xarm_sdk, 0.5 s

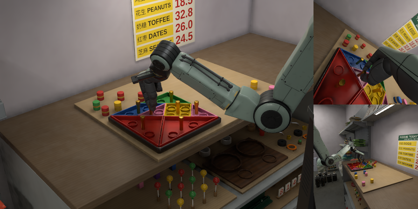R 359 497 73, 9 -4 -99, 93 37 7, 3, tips 20 40 149, 21 70 150, 8 54 78, -13 51 69. Base. Camera -898 451 726, 89 2 -46, 0 -100 -4
arm.set_servo_cartesian([358.8, 497.4, 72.7, 176.0, 4.2, 111.7])
arm.set_gripper_position(24)
arm.move_thumb(19.6, 39.8, 148.6)
arm.move_index(21.4, 70.4, 150.3)
arm.move_middle(8.3, 53.9, 78.1)
arm.move_ring(-13.4, 50.5, 68.8)
base.move(0.0, 0.0, 0.0)

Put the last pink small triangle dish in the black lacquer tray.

arm.set_servo_cartesian([358.9, 497.6, 71.4, 176.0, 4.3, 111.7])
arm.set_gripper_position(76)
arm.move_thumb(19.3, 35.6, 148.7)
arm.move_index(20.6, 76.0, 150.4)
arm.move_middle(8.3, 53.3, 78.7)
arm.move_ring(-13.3, 50.2, 69.3)
